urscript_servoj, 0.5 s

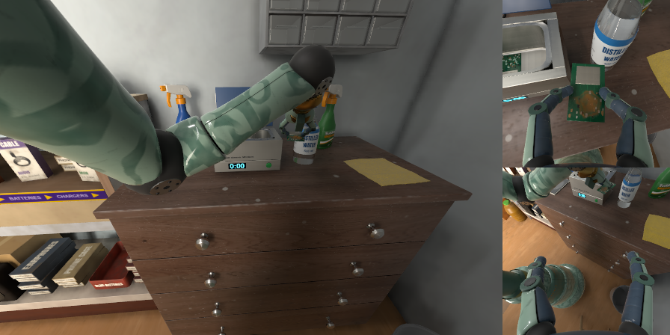R joints 45 45 -27 127 92 -79 74, 341 -59 247, 12 76 -64, 98 -19 -4, 83, tips 0 -50 96, 0 49 97. L joints 30 28 -22 110 2 -95 141, 473 240 124, 59 35 -72, 50 -86 -1, 27, tips 0 19 96, 0 -19 97. Torso joints 387. Camera 102 60 243, 67 58 -47, 66 -76 0
servoj([0.7861, 0.7914, -0.4781, 2.2222, 1.6057, -1.3727, 1.2989]) # right
rq_move(0) # right
set_thumb([0.000, -0.050, 0.096]) # right
set_index([0.000, 0.049, 0.097]) # right
servoj([0.5245, 0.4963, -0.3855, 1.9122, 0.0330, -1.6594, 2.4580]) # left
rq_move(172) # left
set_thumb([0.000, 0.019, 0.096]) # left
set_index([0.000, -0.019, 0.097]) # left
set_torso([0.387])

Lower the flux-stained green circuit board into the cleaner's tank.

servoj([0.5190, 0.6385, -0.1897, 1.8032, 0.1184, -1.6421, 2.4527]) # left
rq_move(217) # left
set_thumb([0.000, 0.008, 0.093]) # left
set_index([0.000, -0.003, 0.092]) # left
